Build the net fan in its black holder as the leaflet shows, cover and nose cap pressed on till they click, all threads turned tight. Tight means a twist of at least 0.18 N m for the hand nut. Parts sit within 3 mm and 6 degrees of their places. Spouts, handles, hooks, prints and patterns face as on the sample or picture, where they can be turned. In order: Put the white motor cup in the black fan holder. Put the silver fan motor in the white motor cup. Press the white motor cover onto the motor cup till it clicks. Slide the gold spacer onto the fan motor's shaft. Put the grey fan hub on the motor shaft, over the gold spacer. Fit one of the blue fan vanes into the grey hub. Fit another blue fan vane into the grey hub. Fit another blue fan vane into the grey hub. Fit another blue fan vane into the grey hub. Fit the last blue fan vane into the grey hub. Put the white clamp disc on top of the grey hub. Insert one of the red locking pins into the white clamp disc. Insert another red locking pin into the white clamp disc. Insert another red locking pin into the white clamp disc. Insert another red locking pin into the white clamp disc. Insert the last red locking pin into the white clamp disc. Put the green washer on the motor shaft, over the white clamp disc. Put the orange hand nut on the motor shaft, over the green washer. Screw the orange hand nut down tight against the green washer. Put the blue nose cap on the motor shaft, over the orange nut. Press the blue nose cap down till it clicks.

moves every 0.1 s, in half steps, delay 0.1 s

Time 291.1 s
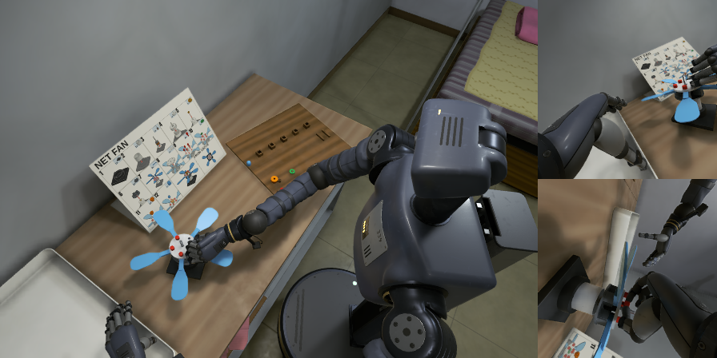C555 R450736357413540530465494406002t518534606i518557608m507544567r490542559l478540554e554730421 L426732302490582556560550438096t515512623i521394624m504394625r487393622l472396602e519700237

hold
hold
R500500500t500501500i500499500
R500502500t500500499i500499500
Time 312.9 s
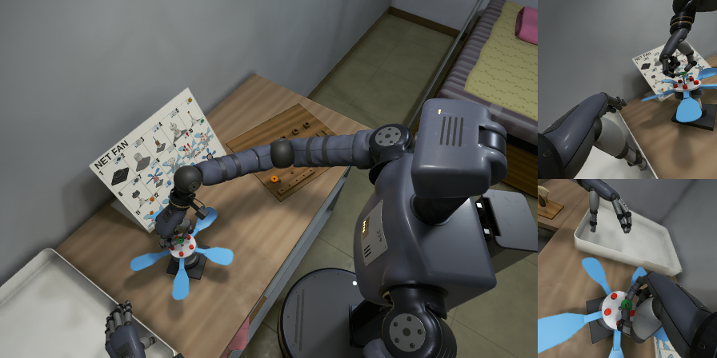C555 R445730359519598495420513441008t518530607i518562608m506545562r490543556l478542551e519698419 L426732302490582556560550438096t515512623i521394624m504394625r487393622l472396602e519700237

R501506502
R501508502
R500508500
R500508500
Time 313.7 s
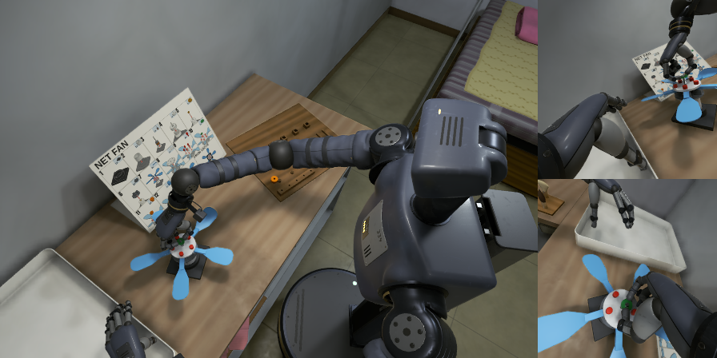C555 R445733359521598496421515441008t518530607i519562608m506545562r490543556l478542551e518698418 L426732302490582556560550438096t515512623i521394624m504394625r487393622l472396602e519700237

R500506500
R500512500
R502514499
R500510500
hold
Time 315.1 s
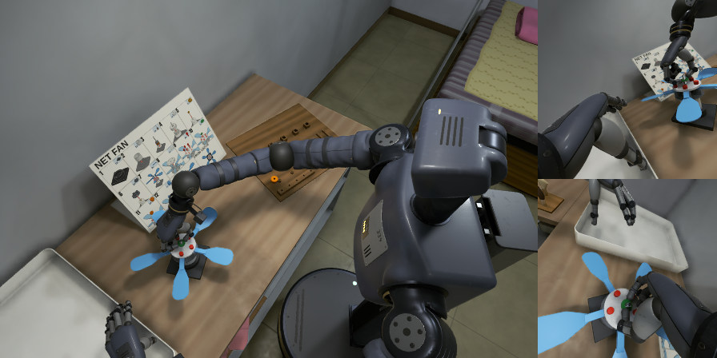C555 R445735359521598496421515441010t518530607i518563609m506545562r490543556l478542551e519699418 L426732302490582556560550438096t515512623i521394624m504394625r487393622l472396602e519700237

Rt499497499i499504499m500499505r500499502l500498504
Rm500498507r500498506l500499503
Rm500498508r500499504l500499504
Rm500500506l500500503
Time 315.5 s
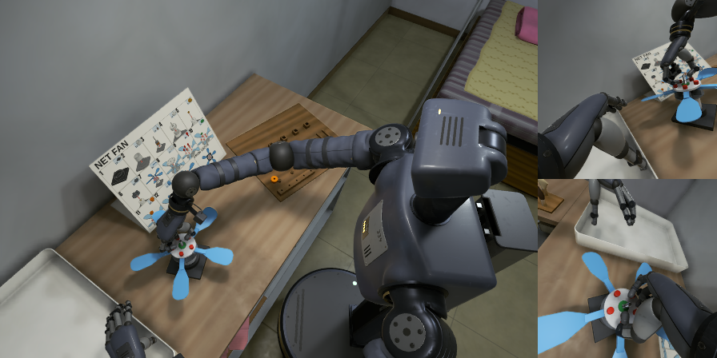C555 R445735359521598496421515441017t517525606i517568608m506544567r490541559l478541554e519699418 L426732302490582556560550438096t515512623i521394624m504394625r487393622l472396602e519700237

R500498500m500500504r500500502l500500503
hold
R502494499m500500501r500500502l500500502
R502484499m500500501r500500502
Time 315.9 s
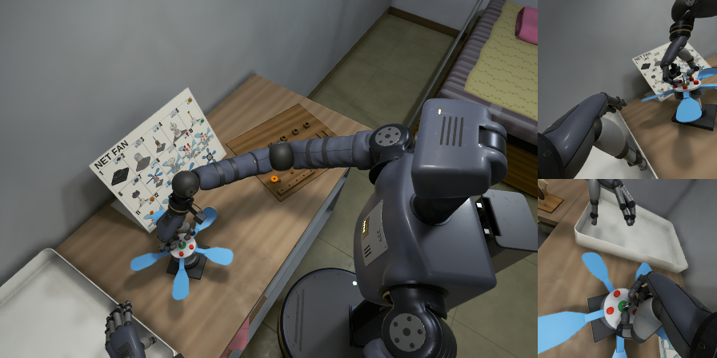C555 R445735359521598496421515441016t517525606i517568608m506543573r490541563l478541557e519699418 L426732302490582556560550438096t515512623i521394624m504394625r488393622l472396602e519700237

R500470500r500499503l501498502
R500462500
R500460500l501499501
R500474500
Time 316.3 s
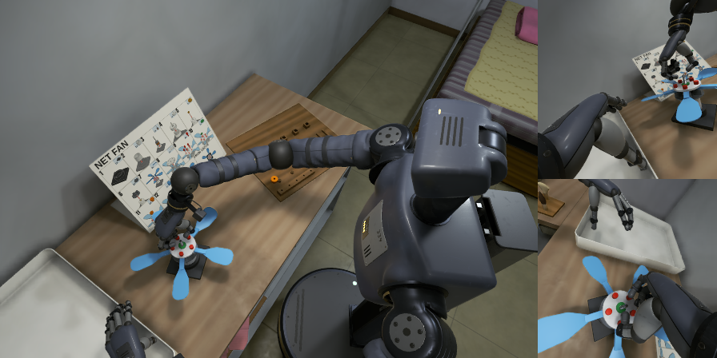C555 R445730359521598496420515441016t517525606i517568608m506543574r490540566l478539559e518697418 L426732302490582556560550438096t515512623i521394624m504394625r487393622l472396602e519700237

R500490500
hold
hold
Rt500500502i500501502m500500501
Rt501495509i500509511m499501512
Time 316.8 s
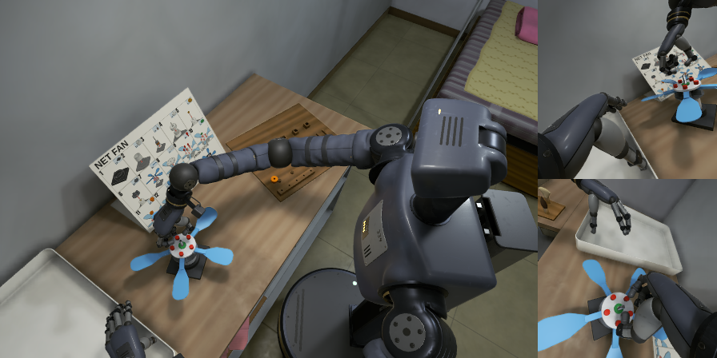C555 R445727359521598496420515441016t517525606i517568608m506543574r490540566l479539560e517696418 L426732302490582556560550438096t515512623i521394624m504394625r487393622l472396602e519700237

Rt501482517i501523517m498515535
Rt500470515i503531513m499537546
Rt498471507i505522505m501557535
Rt498482500i506509500m502546515
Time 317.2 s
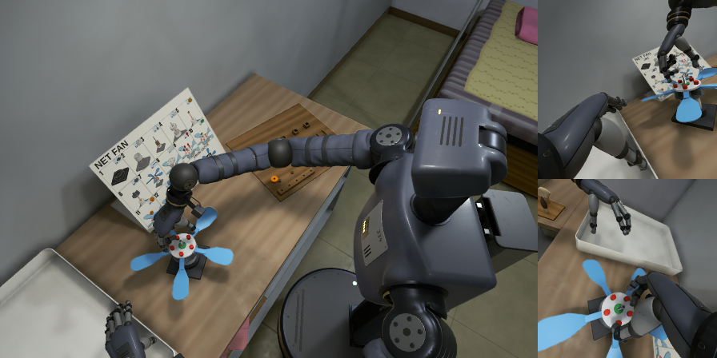C555 R445727359521598496421515441055t518506623i518594626m505558611r490540566l479539560e517696418 L426732302490582556560550438096t515512623i521394624m504394625r487393622l472396602e519700237

Rt498492498i504504499m501527501
hold
hold
R506482508501498502500t500508501i500491501m500491500
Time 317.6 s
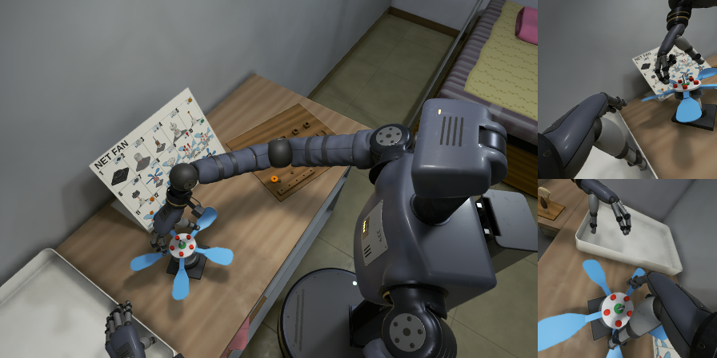C555 R445727359521598496421515441096t515488623i524605625m506606625r490540566l479539560e517696418 L426732302490582556560550438096t515512623i521394624m504394625r487393622l472396602e519700237

R516466517t500517501i500488501m500488500
R533466537501496502500t500515501i500488500m500488500e516494546
R551482557501492502500t500512500i500490499m500488500
R564500572500488504500t500513500i500489500m500488500
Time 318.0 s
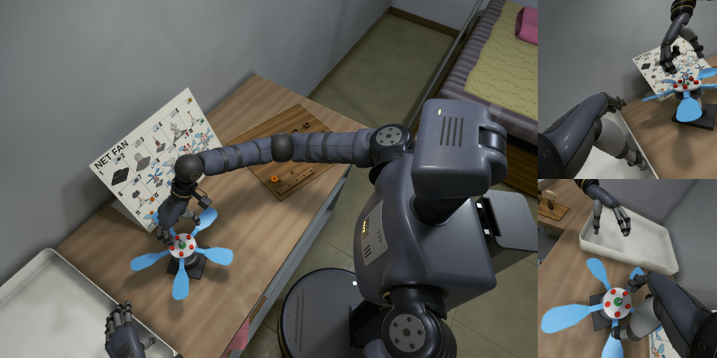C555 R449721364520598497422514439073t515504624i524591626m506593625r490540566l479539560e519695423 L426732302490582556560550438096t515512623i521394624m504394625r487393622l472396602e519700237

R572512579500486504500t500514500i500488500m500488500
R575522580500486504500i500488500m500488500
R572528579500486504500t500502500i500499500m500499500
R572532579501486506500t500506499i500497499m500497499r500500498l500500498
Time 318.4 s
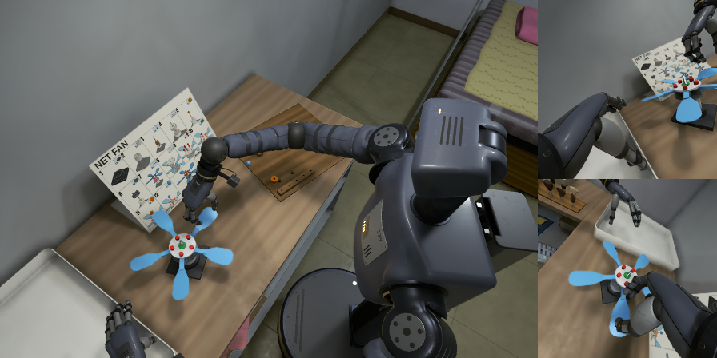C555 R464724381516599499427511432044t515518624i524576625m506577625r490540566l479539560e532699440 L426732302490582556560550438096t515512623i521394624m504394625r487393622l472396602e519700237

R572532579501486506500t500498500i500499500m500499500r499500500l501500500
R572534579500486504500t500502500i500496500m500496500r499500500l500500499
R571534578498486505500t500500501r500500501l500500501
R571534578498486505500t500503500i500499500m500499500
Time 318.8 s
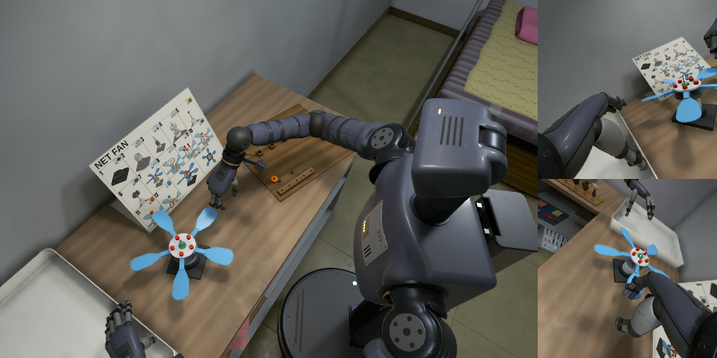C555 R479731398511599501434508425041t515519624i524575625m506576625r490540565l479539559e551701455 L426732302490582556560550438096t515512623i521394624m504394625r487393622l472396602e519700237

R572536579500486504500t500508499i500497500m500497500r500501498l500500498
R572536579500486504500t500499500i500500501m500499500r500500501l501500500
R571536578498486505500t500497500i500501500r500500501l500500501
R571536578498486505500
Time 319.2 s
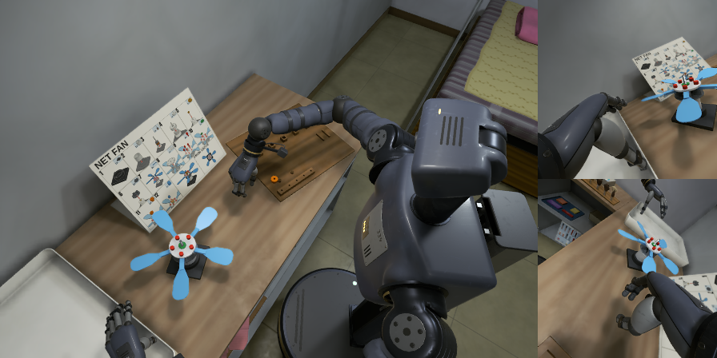C555 R493738412507600501441505419035t515524624i524573626m506573625r490540565l479539558e572695467 L426732302490582556560550438096t515512623i521394624m504394625r487393622l472396602e519700237

R569538579498486505500
R567542575498486505500
R564544572500486504500
R555544561500490504500
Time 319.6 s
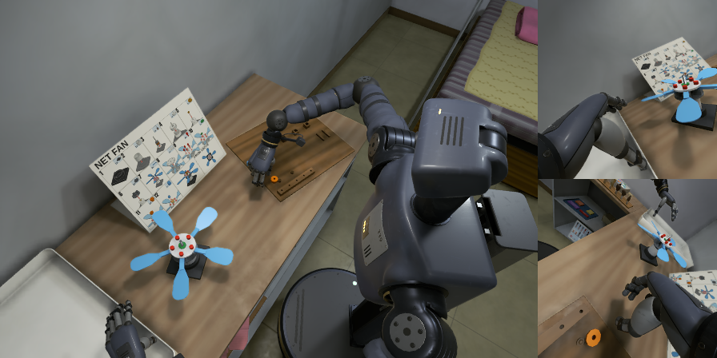C555 R507746429502600500450501414040t515519624i524574625m506574625r490540566l478539560e589680474 L426732302490582556560550438096t515512623i521394624m504394625r487393622l472396602e519700237

R544544549499494503500
R529540532
R517532518
R508518507
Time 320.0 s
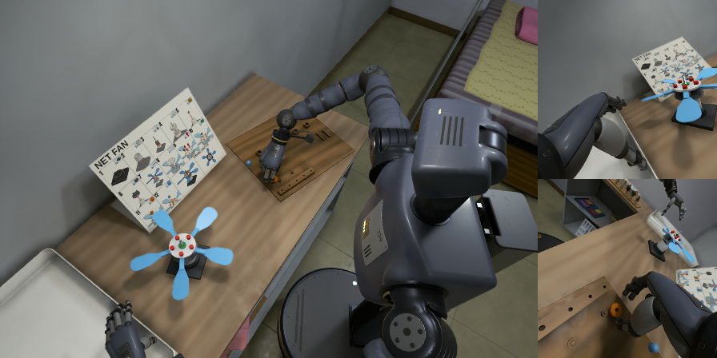C555 R517755440500600500454500411040t515519624i524574625m506574625r490540566l478539560e593670476 L426732302490582556560550438096t515512623i521394624m504394625r487393622l472396602e519700237

R503506501
hold
hold
hold
R500512500500498500500e496504500
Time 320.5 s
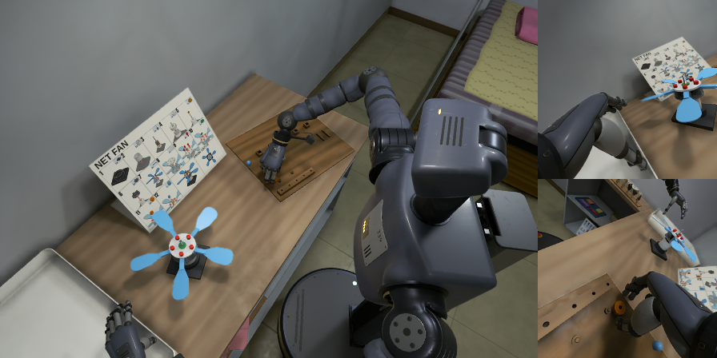C555 R517757440500600500454500411040t515519624i524574625m506574625r490540566l478539560e593671476 L426732302490582556560550438096t515512623i521394624m504394625r488393622l472396602e519700237

R501524502e496518497
R501526502
R502522499500498500500
R502512499
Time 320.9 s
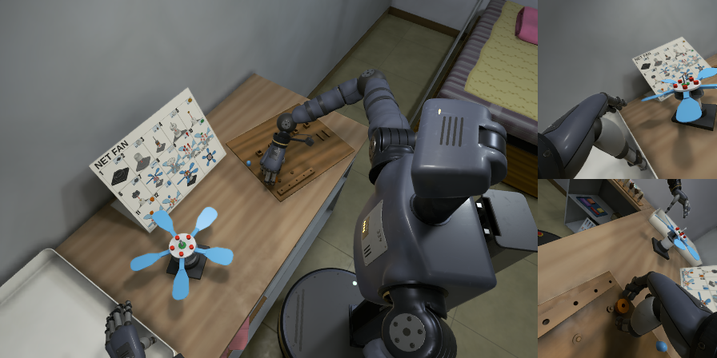C555 R518761441500600500455500411040t515519624i524574625m506574625r490540566l478539560e593674475 L426732302490582556560550438096t515512623i521394624m504394625r488393622l472396602e519700237

hold
hold
hold
Rt500505500i500495500m500495500
hold
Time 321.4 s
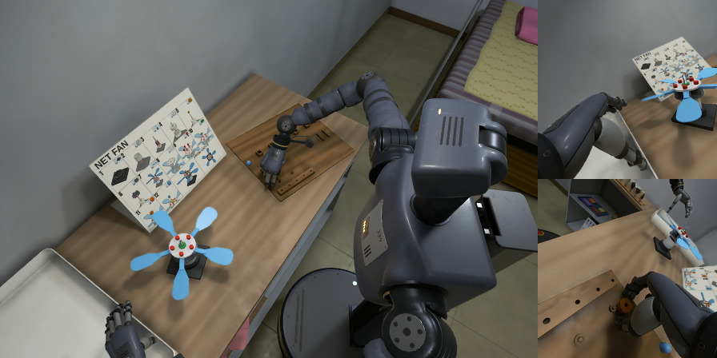C555 R518763440500600500456500410040t515519624i524574625m506574625r490540566l478539560e593675475 L426732302490582556560550438096t515512623i521394624m504394625r487393622l472396602e519700237

Rt500505500i500495500m500495500
Rt500504500i500495500m500495500
Rt500504500i500495500m500496500
Rt500504500i500495500m500495500
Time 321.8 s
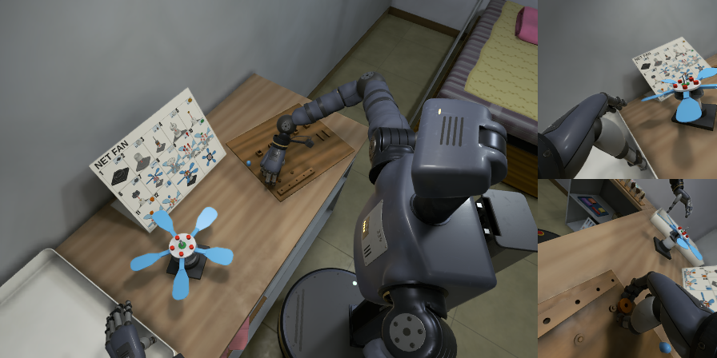C555 R518763440500600500456500410028t515525624i524568625m506568625r490540566l478539560e593675475 L426732302490582556560550438096t515512623i521394624m504394625r488393622l472396602e519700237

Rt500499500i500495500m500495500
Rt500501500i500499500m501500500
Rt500507498i499499499m500500499r500500499l501500499
Rt501513497i499498499m500498499r500500497l501500497
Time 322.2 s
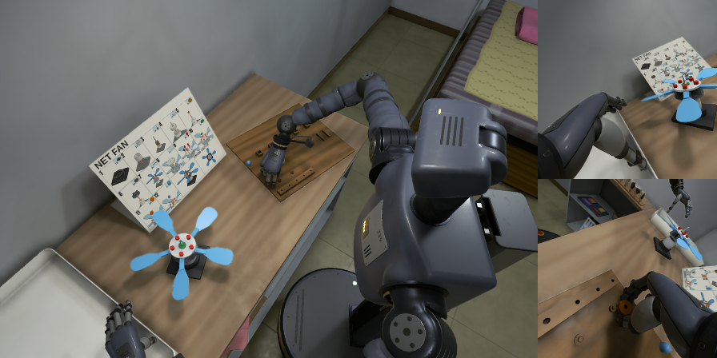C555 R518763440500600500456500410025t515525625i524564626m506564625r490540566l478539560e593675475 L426732302490582556560550438096t515512623i521394624m504394625r487393622l472396602e519700237

Rt501513497i499495498m500495498
Rt501510498r500500497l501500497
Rt501510498i499493499m500494498r500500497l501501497
Rr500500497
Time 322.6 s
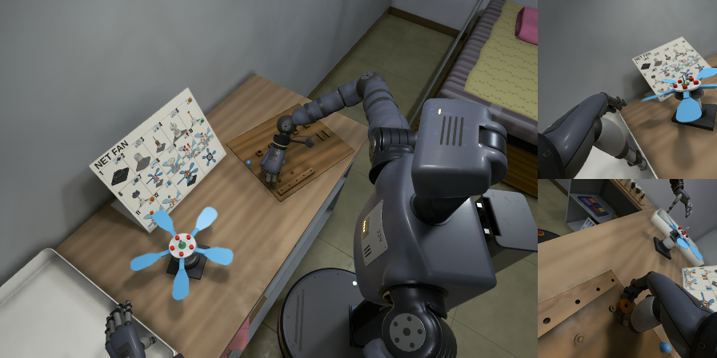C555 R518763440500600500456500410022t515528624i524565625m506565625r490540562l479539556e593675475 L426732302490582556560550438096t515512623i521394624m504394625r488393622l472396602e519700237

Rr500500497l500500498
Rr500500497l500500498
hold
R500492500t500510497i500495498m500496498r500501498l500501498
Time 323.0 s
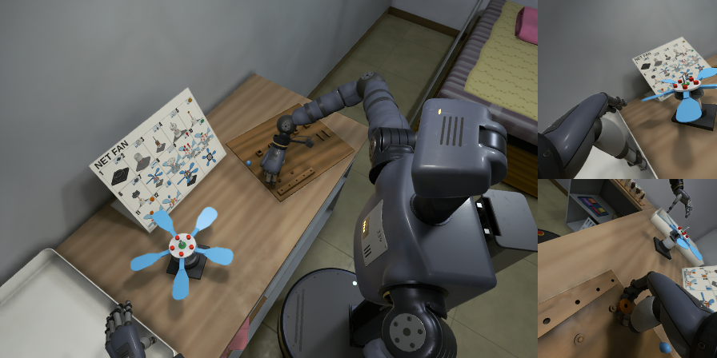C555 R518763440500600500456500410022t515528624i524565626m506564625r490540559l479540554e593675475 L426732302490582556560550438096t515512623i521394624m504394625r487393622l472396602e519700237

R499478498t500509498m500496499
R490464490t500508498i499496499m500497499
R478456476500498500500r499501499l500501499
R462452459500494500500i499496499
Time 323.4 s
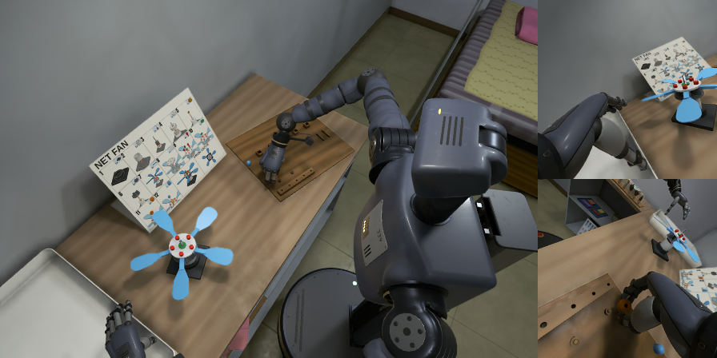C555 R516757439500600500456500410022t515528624i524565626m506565625r490541557l479541552e592673475 L426732302490582556560550438096t515512623i521394624m504394625r487393622l472396602e519700237

R450450445500492500500t500507499r500502499
R440452435500490500500
R437454429500490500500r500501500
R434456427500490500500
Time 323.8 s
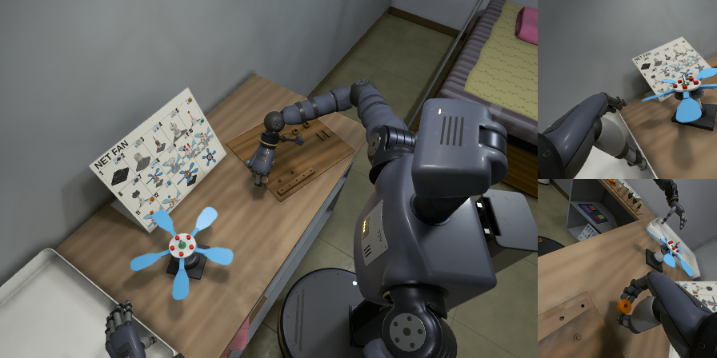C555 R505747427500600500462500408023t515527625i524565625m506564625r490543556l478541551e587682473 L426732302490582556560550437096t515512623i521394624m504394625r488393622l472396602e519700237

R433460425500488500500t501507498i500497499l500500501
R433462425500488500500
R433462425501488502500
R433462425501490502500
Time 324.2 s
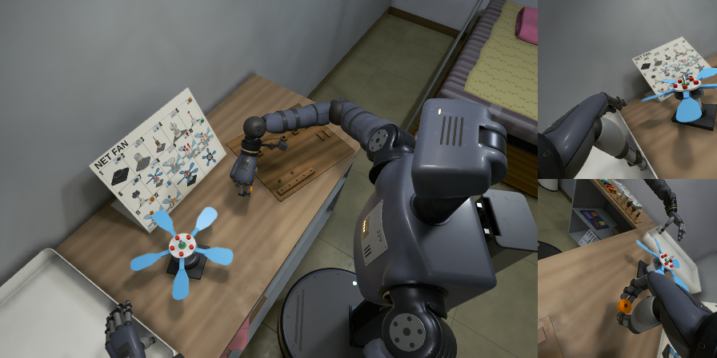C555 R491739411501600500469501405022t516527624i524565625m506565625r490543557l478541552e570696466 L426732302490582556560550437096t515512623i521394624m504394625r488393622l472396602e519700237

R433462425498490501500
R433462425498488501500
R433462425500488500500
R433462425500490500500
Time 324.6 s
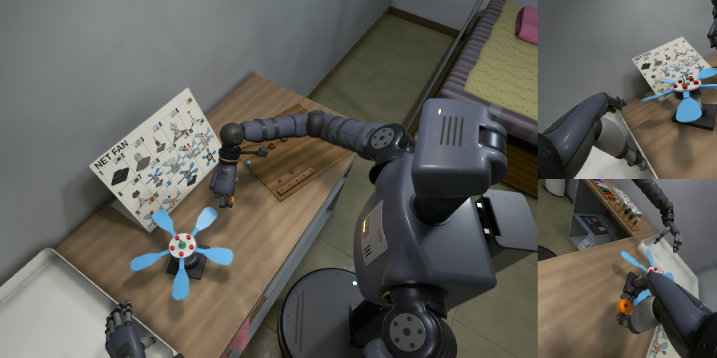C555 R479732397500600500476500403022t516527624i524565625m506565625r490543557l478541552e550701455 L426732302490582556560550437096t515512623i521394624m504394625r488393622l472396602e519700237

R433464422500490500500
R433464422501488502500
R433466425501488502500
R433468425499490503500
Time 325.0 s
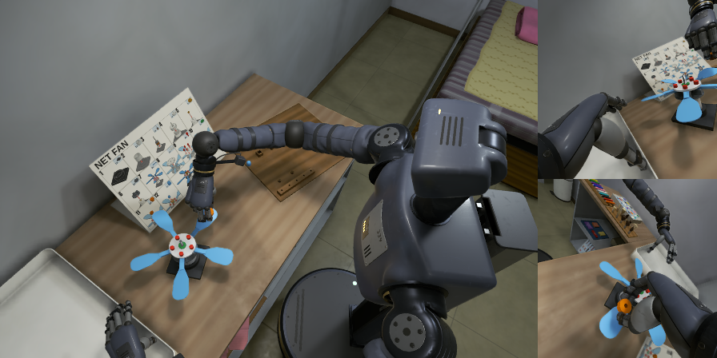C555 R462723379500600501486501401022t516527624i524565625m506565625r490543557l478541552e531698440 L426732302490582556560550437096t515512623i521394624m504394625r487393622l472396602e519700237

R433474425498490501500
R438482431498492501500
R448496442501496502500
R464512458
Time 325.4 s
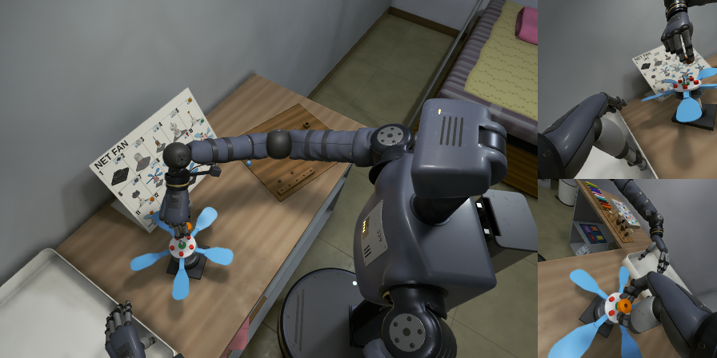C555 R449718364501600500492500400022t516527624i524565625m506565625r490543557l478541552e516690422 L426732302490582556560550438096t515512623i521394624m504394625r488393622l472396602e519700237

R480524479
R493524495
hold
hold
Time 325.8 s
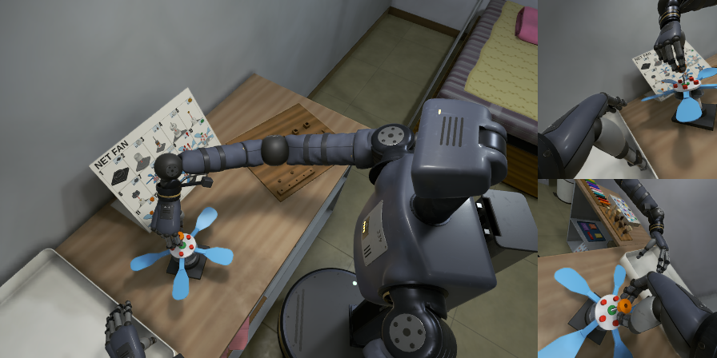C555 R445723359500600501492501400022t516527624i524565625m506565625r490543557l478541552e513689415 L426732302490582556560550438096t515512623i521394624m504394625r487393622l472396602e519700237

hold
hold
hold
R501506502497500499500
R502510499496500500500
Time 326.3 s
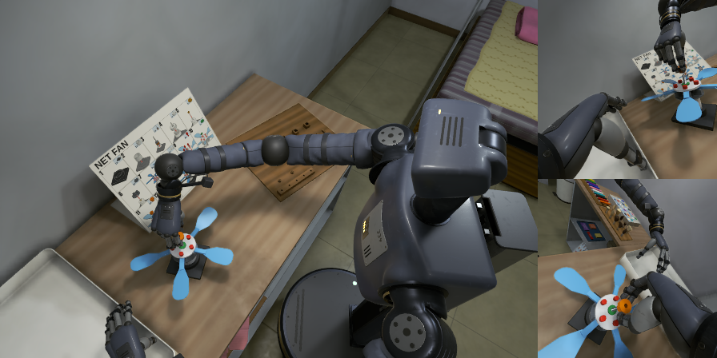C555 R445722359500600501492500400022t516527624i524565625m506565625r490543557l478541552e513689415 L426732302490582556560550438096t515512623i521394624m504394625r487393622l472396602e519700237

R502510499496500500500
R502508499
R500508500
R500508500
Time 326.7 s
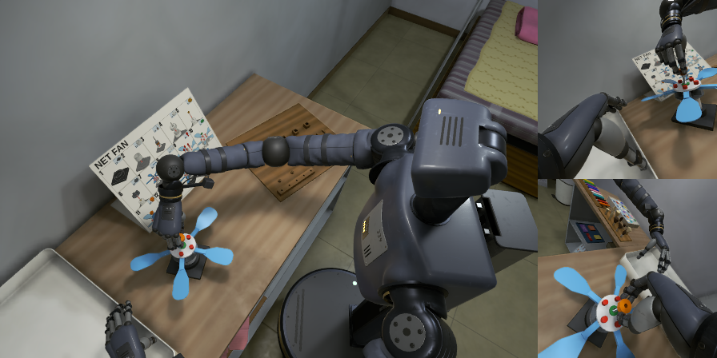C555 R445724359500600498492498400022t516527624i524565625m506565625r490543557l478541552e514691415 L426732302490582556560550438096t515512623i521394624m504394625r487393622l472396602e519700237

R500508500
R500506500
R500504500
hold
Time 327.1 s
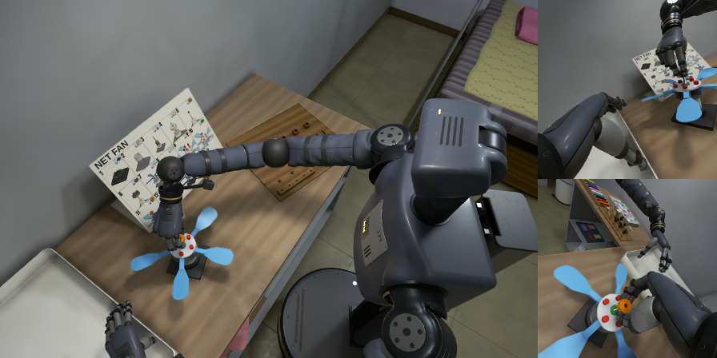C555 R445726359500600498492498400022t516527624i524565625m506565625r490543557l478541552e514691415 L426732302490582556560550438096t515512623i521394624m504394625r488393622l472396602e519700237

hold
hold
R500508500
R500518500
R500524500
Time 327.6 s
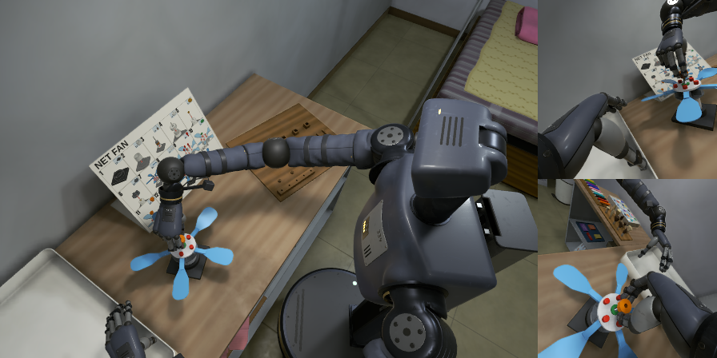C555 R445728359500600498492498400022t516527624i524565625m506565625r490543557l478541552e514692415 L426732302490582556560550438096t515512623i521394624m504394625r487393622l472396602e519700237

R502520499
R502512499
hold
hold
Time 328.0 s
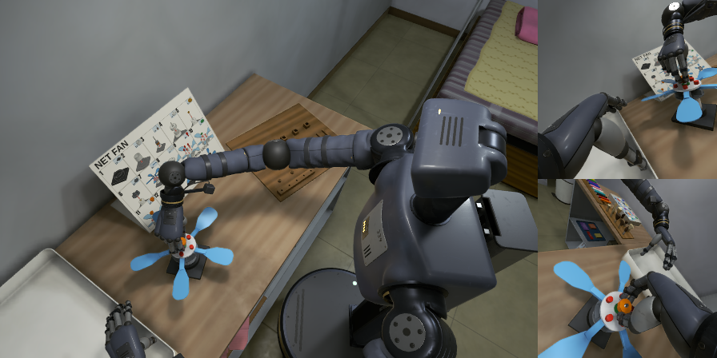C555 R445731359500600498492498400022t516527624i524565625m506565625r490543557l478541552e515693414 L426732302490582556560550438096t515512623i521394624m504394625r487393622l472396602e519700237

R500500500503500501500t501509498i499495499m499496498r500500501
R500500500504500500500t502517496i498492498m499492497
R500502500502504499500t503523492i498488496m499489495
R501504502500518500500r500500499
R501506502500552500500t502523492i498487496m500488495l501500499
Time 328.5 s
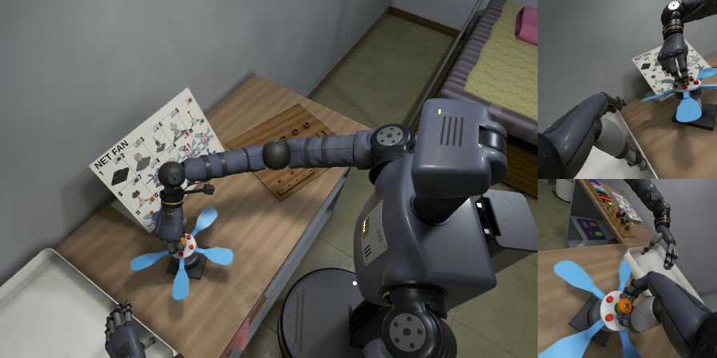C555 R445731359500600500492500400021t516528624i524565625m506564625r490543557l478541552e515693414 L426732302490582556560550438096t515512623i521394624m504394625r488393622l472396602e519700237

R501508502502586499500m500489496
R503508501500602500500l500500499
R502508499500604500500
R502508499500606500500
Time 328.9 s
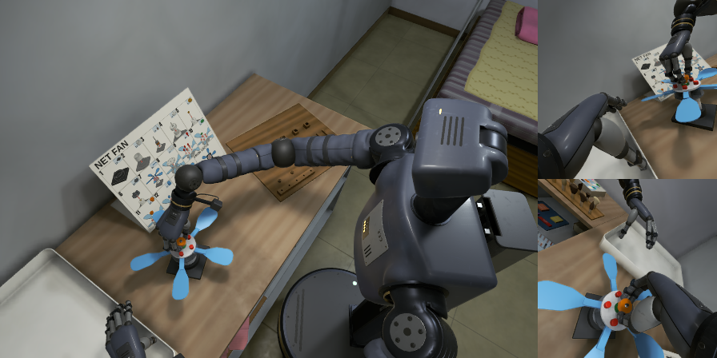C555 R445731359500600500442500418020t516529624i524564625m505564624r490543557l478541551e521700422 L427732302490582556560550438096t515512623i521394624m504394625r487393622l472396602e519700237

R501508497500610500500e512536471
R501508497500614500500
R500508500500618500500
R499508498502620499500
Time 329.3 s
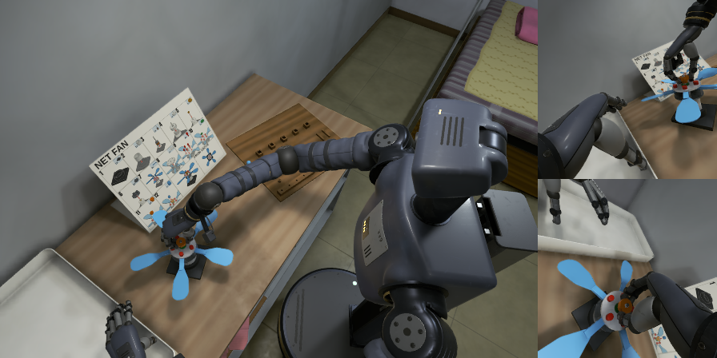C555 R445731359500600500401500483020t515529624i524564625m505564625r490543556l478541551e524707417 L427732302490582556560550438096t515512623i521394624m504394625r487393622l472396602e519700237

R499508498502620499500
R499508498501620497500e468472402
R501508497501620497500e452434419
R500508500502614499500e448412428
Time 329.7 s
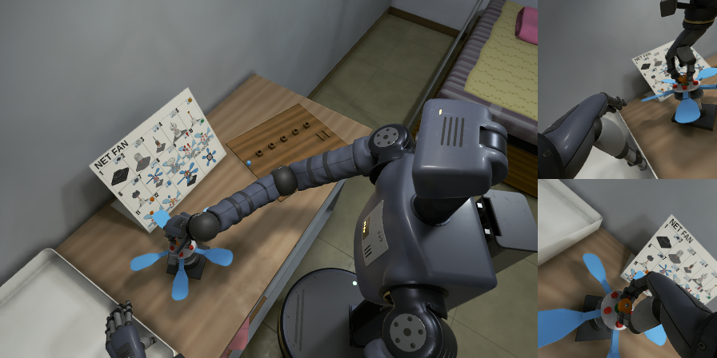C555 R445731358500600499423500564020t515529624i524564625m505564625r490543556l478541551e519706398 L427732302490582556560550438096t515512623i521394624m504394625r487393622l472396602e519700237

R500508500502604499500e455402433
R500506500501594497500e468404427
R501506502501564497500
hold
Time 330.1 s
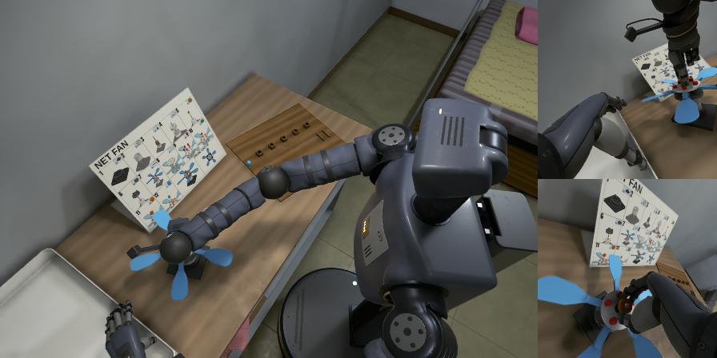C555 R444732358499600500488500599020t515529624i524564625m505564625r490543556l478541551e510687384 L427732302490582556560550438096t515512623i521394624m504394625r488393622l472396602e519700237

R501506502500506500500
hold
hold
hold
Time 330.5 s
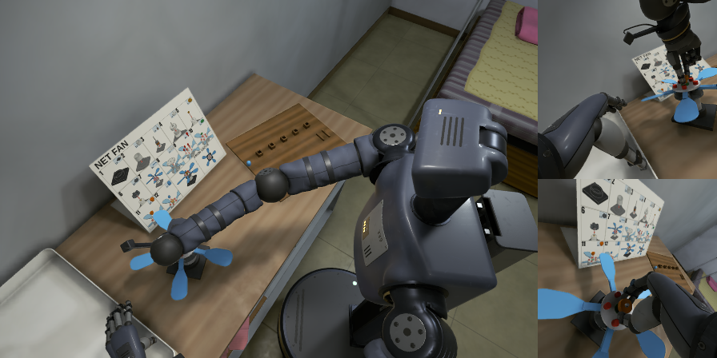C555 R445732359499600501500499600020t515529624i524564625m505564625r490543556l478541551e510684380 L427732302490582556560550438096t515512623i521394624m504394625r487393622l472396602e519700237

R500500500t502520494i498490497m500491497e494488506
R500496500499498498500t501508498i499496499m500496499e491482509
R498496501499490498500t500499500i500501500m500501500e493488517
R500496500500476500500t500498500i500502500m500502500e492492536
